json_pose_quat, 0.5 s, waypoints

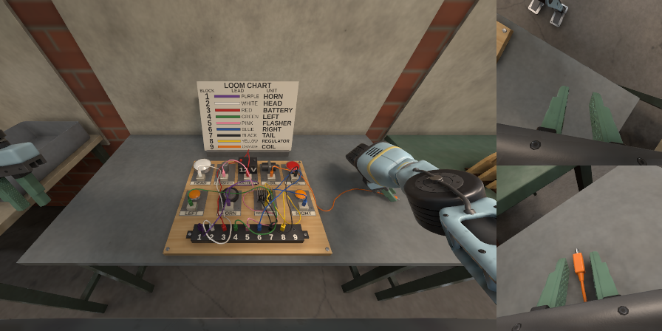R 556 -551 17, -38 -69 -62, -88 48 -1, 28. L 385 473 233, -27 -9 -96, -30 95 -1, 28. Base. Head 0 45. Camera 183 0 543, 71 0 -70, 0 -100 0
{"right": {"position": [0.556, -0.551, 0.017], "rotation": [0.375, 0.456, -0.775, 0.226], "gripper": 0.028}, "left": {"position": [0.385, 0.473, 0.233], "rotation": [0.144, 0.152, -0.978, 0.026], "gripper": 0.028}, "base": [0.000, 0.000, 0.000], "head": [0.000, 0.778]}

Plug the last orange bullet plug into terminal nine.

{"right": {"position": [0.556, -0.550, 0.022], "rotation": [0.373, 0.456, -0.776, 0.225], "gripper": 0.000}}
